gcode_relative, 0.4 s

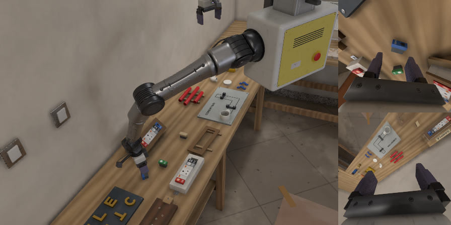R 444 68 630, 0 0 -100, 0 100 0, 94. L 243 623 79, -9 -13 -99, 99 -13 -7, 56. Base. Camera -789 943 1208, 72 -35 -60, -49 -86 -9

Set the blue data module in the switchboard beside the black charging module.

T2 G91 G1 X7.8 Y17.4 Z-17.3 A-9.1 B-2.0 C-4.2 S55.5
